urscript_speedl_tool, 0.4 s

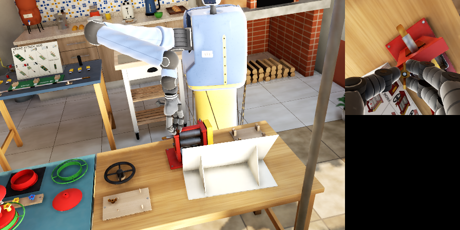R -75 825 1215, 0 100 -2, 47 2 88, 6, tips 0 -15 177, 15 13 178, -15 15 178. Base. Camera 1039, -6 52 85, 99 11 0

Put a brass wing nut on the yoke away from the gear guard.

speedl(in_tool([0.004, 0.000, 0.000, 0.00, 0.01, 1.07]), a=5)
rq_move(249)
set_thumb([0.000, -0.018, 0.008])
set_index([0.000, 0.013, 0.006])
set_middle([0.000, 0.021, 0.008])
set_base([0.000, 0.000, 0.000])
